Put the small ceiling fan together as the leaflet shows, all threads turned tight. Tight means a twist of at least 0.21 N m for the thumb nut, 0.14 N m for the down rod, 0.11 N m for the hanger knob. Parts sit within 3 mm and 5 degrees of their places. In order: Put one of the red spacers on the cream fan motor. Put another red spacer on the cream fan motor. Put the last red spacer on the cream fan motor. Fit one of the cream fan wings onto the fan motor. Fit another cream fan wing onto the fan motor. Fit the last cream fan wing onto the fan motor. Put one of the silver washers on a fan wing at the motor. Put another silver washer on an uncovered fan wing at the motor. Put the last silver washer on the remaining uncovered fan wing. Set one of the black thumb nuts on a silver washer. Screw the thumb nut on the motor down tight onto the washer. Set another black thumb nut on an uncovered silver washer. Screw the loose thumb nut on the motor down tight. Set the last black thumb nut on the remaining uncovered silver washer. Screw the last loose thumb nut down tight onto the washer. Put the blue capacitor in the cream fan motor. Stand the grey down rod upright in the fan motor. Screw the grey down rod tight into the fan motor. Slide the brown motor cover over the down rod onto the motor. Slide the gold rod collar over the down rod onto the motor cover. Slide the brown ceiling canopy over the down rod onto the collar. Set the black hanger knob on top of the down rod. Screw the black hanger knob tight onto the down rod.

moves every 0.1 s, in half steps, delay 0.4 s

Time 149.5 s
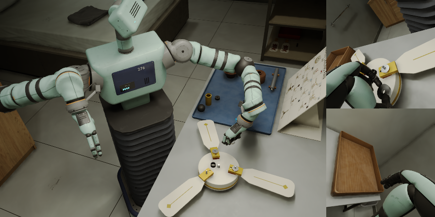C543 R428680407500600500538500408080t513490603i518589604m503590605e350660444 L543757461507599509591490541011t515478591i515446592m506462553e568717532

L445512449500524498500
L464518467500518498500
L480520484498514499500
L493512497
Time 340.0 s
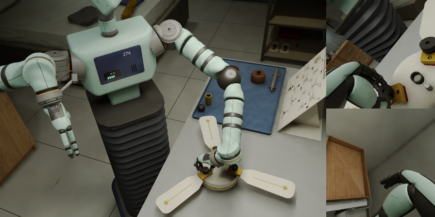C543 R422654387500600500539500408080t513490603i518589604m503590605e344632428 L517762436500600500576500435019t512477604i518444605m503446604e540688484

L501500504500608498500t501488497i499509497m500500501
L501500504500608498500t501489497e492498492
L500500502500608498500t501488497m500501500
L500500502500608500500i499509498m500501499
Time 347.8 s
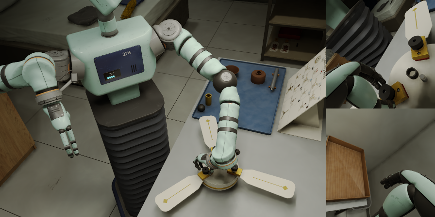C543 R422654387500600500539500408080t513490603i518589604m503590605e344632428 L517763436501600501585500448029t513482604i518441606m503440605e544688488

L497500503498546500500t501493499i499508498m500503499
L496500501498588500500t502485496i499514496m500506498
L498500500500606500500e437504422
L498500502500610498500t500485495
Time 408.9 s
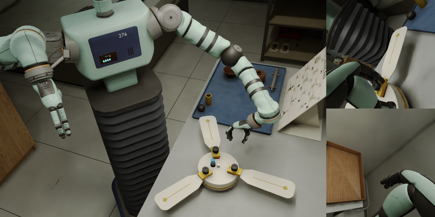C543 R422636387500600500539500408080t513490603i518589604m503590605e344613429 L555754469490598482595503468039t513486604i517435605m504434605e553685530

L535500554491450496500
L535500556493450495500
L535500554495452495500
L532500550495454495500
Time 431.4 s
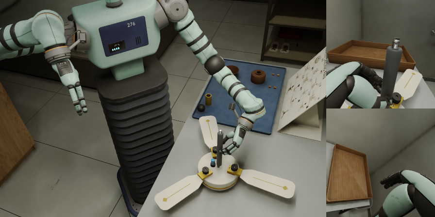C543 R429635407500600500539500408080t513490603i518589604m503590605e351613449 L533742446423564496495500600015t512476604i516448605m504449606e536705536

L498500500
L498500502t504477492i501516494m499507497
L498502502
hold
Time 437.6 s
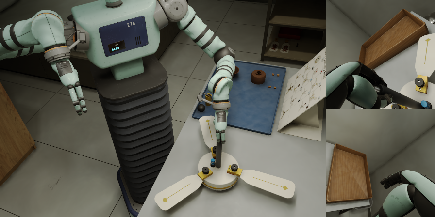C543 R429635407500600500539500408080t513490603i518589604m503590605e351613449 L531727446501600501521499598014t514474604i517447605m503448605e550694539

L502500500500610500500
L500498500500610500500t498482493
L500498500500610500500
L500498500500610500500t498487496i500510497m501505498
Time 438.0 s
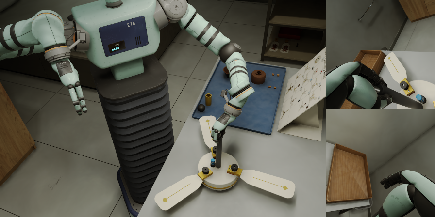C543 R429635407500600500539500408080t513490603i518589604m503590605e351613449 L531727446500600500586499551014t514474604i517447605m503448605e551687528

L498498500500610500500t500495499i500503499m500502499
L498498500500602500500t501500500i500499500m500499500
L498498500500564498500t500501500
L498498500502524498500t499502500i500498500m500498500
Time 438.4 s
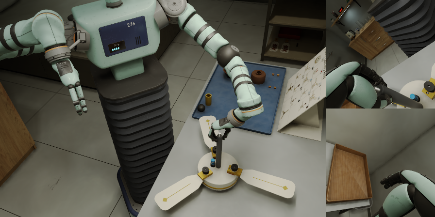C543 R429635407500600500539500408080t513490603i518589604m503590605e351613449 L531727446500600500596500471014t514474604i517447605m503448605e544677508

Lt499502500i500498500m500497500
Lt499505500i500495500m500493500
Lt499505500i500494500
Li500496500
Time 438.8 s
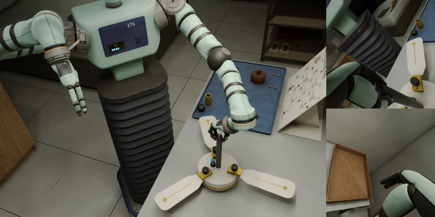C543 R428636407500600500539500408080t513490603i518589604m503590605e351613449 L531727446500600500571500429018t515477604i517444606m503447605e535672497

L499496504t499502500i501499500
hold
L499496506
hold
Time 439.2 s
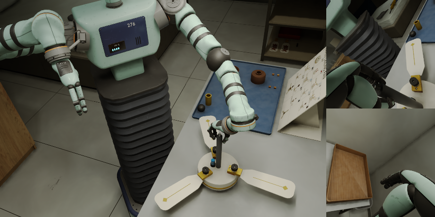C543 R429635407500600500539500408080t513490603i518589604m503590605e351613449 L531727446500600500571500429029t514481604i517439606m503440605e534671497

hold
hold
L498496502498456500500
L498496502498412500500
L501496506500398500500
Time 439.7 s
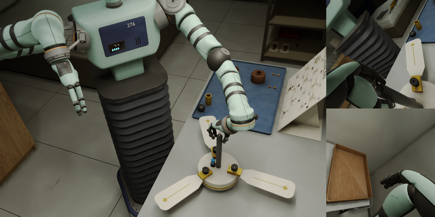C543 R429635407500600500539500408080t513490603i518589604m503590605e351613449 L531727446500600500571500429030t513482604i518439606m503440605e535672497

L503496505500394502500e546548584
L503496503498394502500
L500496502498394500500
L498496502498394500500
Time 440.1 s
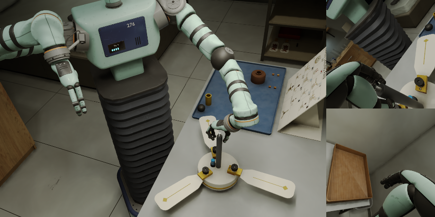C543 R428636407500600500539500408080t513490603i518589604m503590605e351613449 L531727446501600500593499464030t513482604i518439606m503440605e544677508

L498496502498396500500
L498498500498396500500e507530568
L498498500496394501500
L498496502496396501500e486532536
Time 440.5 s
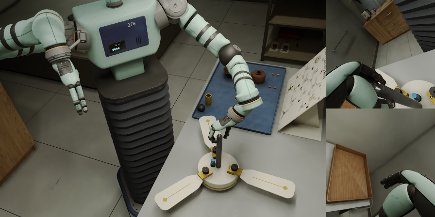C543 R429635407500600500539500408080t513490603i518589604m503590605e351613449 L531726446501600501591498542030t513482604i518439606m503440605e552686528

L497496503498396500500
L498498502500396500500
L498498500500396500500e439550477
L498496500500394500500
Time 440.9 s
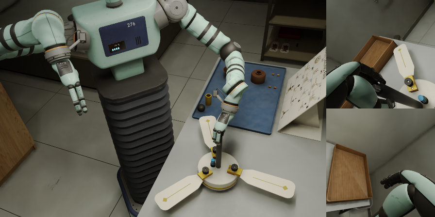C543 R429635407500600500539500408080t513490603i518589604m503590605e351613449 L531727446501600501533499594030t513482604i518439606m503440605e552692539

L498498500500394498500t500498500i500504500m501503500
L498498502500396498500t500495500i500506500m501505500
L498498502502396498500i500506500
L497498503502394498500t500496500i500506500m500505500
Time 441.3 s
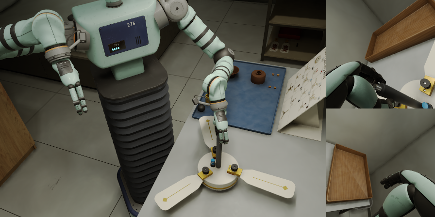C543 R429635407500600500539500408080t513490603i518589604m503590605e351613449 L531726446499600500457499590030t513482604i518439606m503440605e539702535

L495498503503402497500t500501500i500505500m500505500e385490428
L495500503504442499500t501495499i500504499m500501499
L498498502502492498500t501487496i499508496m500502498
L501498504502546498500t502478493i499514494m500505497e564506531
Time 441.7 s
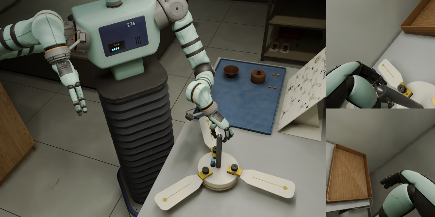C543 R429635407500600500539500408080t513490603i518589604m503590605e351613449 L532726446499600499405499531021t513479604i518445606m504444605e513709522

L501500504502588500500t502479492i499515494
L501500506502606502500t502479493m500506498
L501500506502608502500m500506498
L501500504502608502500i499515495
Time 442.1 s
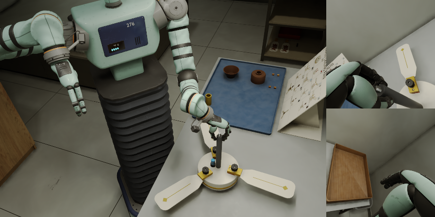C543 R428636406500600500539500408080t513490603i518589604m503590605e351613449 L531726445500600499400500503016t513476604i518447605m504447604e511709519

L501500504502610502500
L501502504500610502500
L501502504500608502500
L501502504500608502500
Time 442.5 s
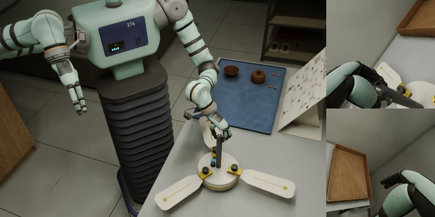C543 R429635407500600500539500408080t513490603i518589604m503590605e351613449 L531726446501600500430501572014t514474604i518448605m503448604e538703533

L503502503500608502500e531458491
L503502503500608502500
L502500502500608500500
L502500502500608500500e484480432
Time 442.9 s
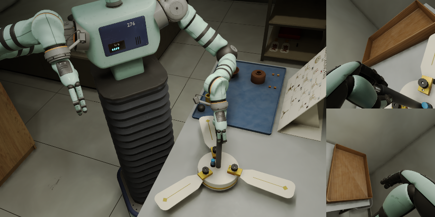C543 R429635407500600500539500408080t513490603i518589604m503590605e351613449 L531726446501600500505500600014t513474604i519448605m503448604e553690539

L500502502500608502500
L500502502500608502500
L500500500500608500500
L498500500500610500500
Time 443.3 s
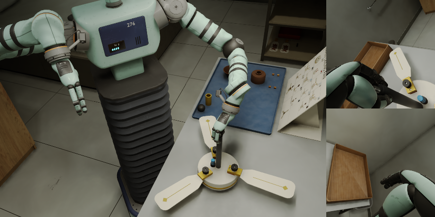C543 R429635407500600500539500408080t513490603i518589604m503590605e351613449 L531726446501600500576499565014t513474604i519448605m503448604e554684530

L498500502500610500500t500485495i499512496m501505499
L498500500500610500500t500495499i499504499m500502500
L498500500502600498500t500501500i500499500m500499500
L498500502502564498500t500501500i500498500
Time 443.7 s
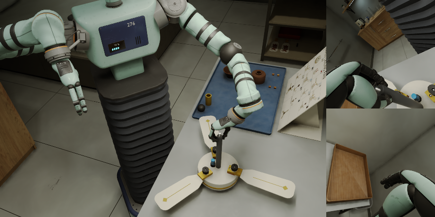C543 R429635407500600500539500408080t513490603i518589604m503590605e351613449 L531727446500600500600500490014t513474604i519448605m503448604e546677510

L498500502500524500500t500501500i500498500m500498500
Lt500502500i500498500m500497500
Lt499505500i500494500m500494500
Lt499505500i499493499
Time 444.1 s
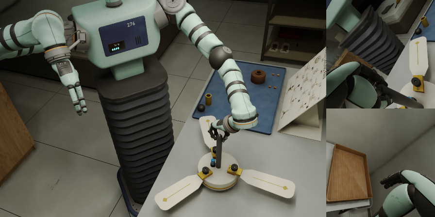C543 R428635407500600500539500408080t513490603i518589604m503590605e351613449 L531727446500600500567500425017t514476604i519446606m503447604e534670496

Li499495500m500496501
Li499499500
L499496504500484500500
L499496504500446500500i500501500m500499500
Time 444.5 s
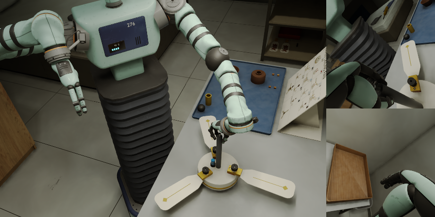C543 R429635407500600500539500408080t513490603i518589604m503590605e351613449 L531727446500600500563500422024t513479604i519442605m503443604e533670496

L501496504500414500500
L503496505498402500500
L503494505498400500500
L501494504498398502500
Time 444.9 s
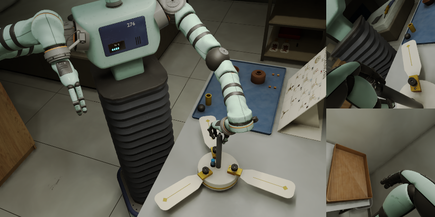C543 R428635407500600500539500408080t513490603i518589604m503590605e351613449 L531727446500600500571500429029t513482604i518439605m503440605e537672499

L500496502498398502500
L500498502498400500500
L498498502498400500500
L498496502498400502500e518524570
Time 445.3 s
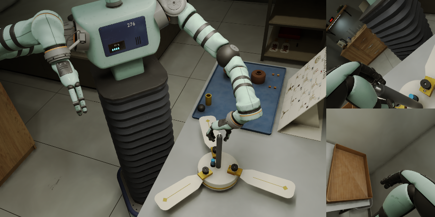C543 R429635407500600500539500408080t513490603i518589604m503590605e351613449 L531727446501600500600499495030t513482604i518440605m503439605e549679516

L498496502498400502500
L498498502498400500500e501520541
L498496502498402500500
L498496500498402500500e473538508
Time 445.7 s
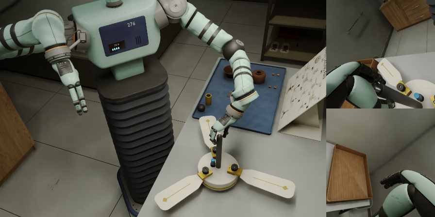C543 R429635407500600500539500408080t513490603i518589604m503590605e351613449 L531727446501600501575499566030t513482604i518440605m503439605e556684533

L498498500500400500500
L498498500500398498500
L498498500500398498500
L498498500500400498500
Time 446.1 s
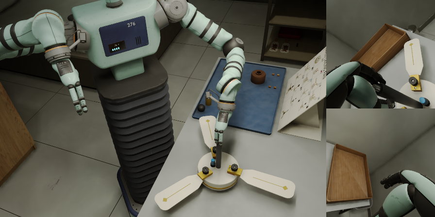C543 R429635407500600500539500408080t513490603i518589604m503590605e351613449 L531727446500600501510500599030t513482604i518440605m503439605e554690539

L500498502502400498500t500496500i500504500m500504500
L500498502502400498500t500491500i500505500m500505500
L498496502502400498500i500505500m500505500
L497498503502400500500t500502500i500505500m500505500
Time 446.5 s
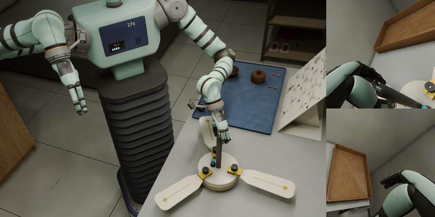C543 R429635407500600500539500408080t513490603i518589604m503590605e351613449 L531727446499600499438500579030t513482604i518440605m503439605e540701532

L497500503504416499500i500505500m500505500e396490438
L497500503503458497500t502495499i500502499m500501499
L498500502502510498500t501486497i500506498m500502499
L501498504502562500500t502477493i499512495m501504497
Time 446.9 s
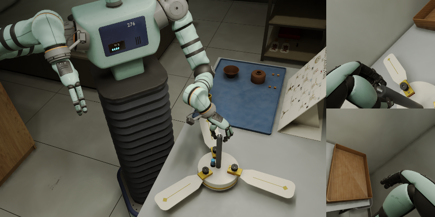C543 R429635407500600500539500408080t513490603i518589604m503590605e351613449 L531726446499600498401499514021t512478605i518444605m503444605e512708518

L501498504500596500500t502477492i499514495m501506498e633494562
L501500506502608500500i499514495m501507498
L501500506502612500500
L501502504502612502500m500507497
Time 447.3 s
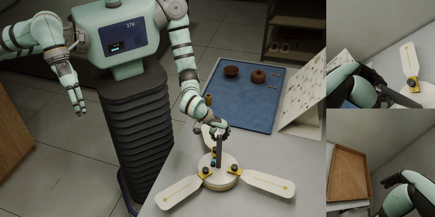C543 R428636407500600500539500408080t513490603i518589604m503590605e351613449 L531726445500600499400500498016t513475604i518447605m503446605e513708518

L501502504502612502500
L503502503502612502500
L503500503502612502500
L503500503500610502500
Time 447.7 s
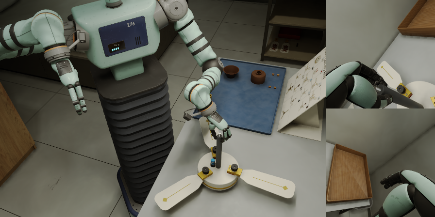C543 R429635407500600500539500408080t513490603i518589604m503590605e351613449 L531727446501600499429501571014t514474604i518447605m504447605e543699532

L503502503500610502500
L502502502500610502500
L502500502500610502500
L502500502500610502500t499479492
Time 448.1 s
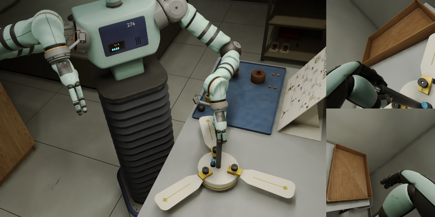C543 R429635407500600500539500408080t513490603i518589604m503590605e351613449 L531727446501600501505499600014t514474604i518447605m503447604e557685539

L502500500500612502500
L500500500500612500500
L498500500500612500500
L498500500500612500500
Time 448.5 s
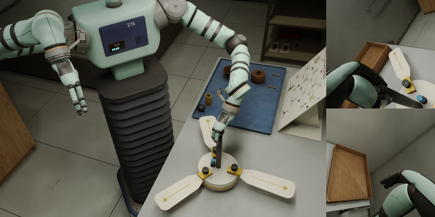C543 R429635407500600500539500408080t513490603i518589604m503590605e351613449 L531727446501600500577499564014t514474604i518447605m503447604e557679529

L498500500500612500500t499487496i500509497m500504499
L498500500500612500500t500498500i500501500m500501500
L496500501502594500500t500501500i500499500m500499500
L497500503502552500500t500501500i500498500m500498500
